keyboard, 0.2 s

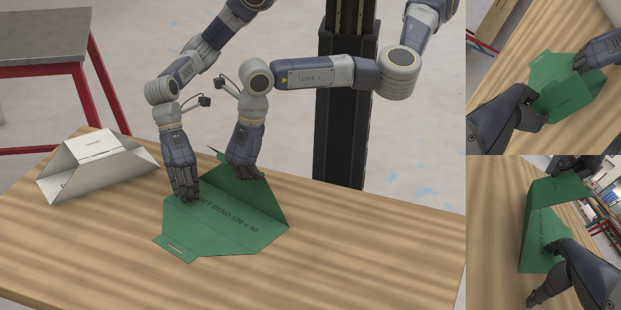R -141 1054 1425, -2 100 1, 38 2 -93, 96, tips 15 -12 123, 21 106 124, 4 106 125, -13 107 122, -28 104 102. L 18 935 1319, 31 88 35, 59 -47 65, 0, tips 16 -43 122, 21 -56 125, 4 -56 125, -12 -53 122, -28 -54 109. Base. Camera 1071, -1 56 83, 100 2 0

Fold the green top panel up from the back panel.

L> d2 r3 w2 k1 j1
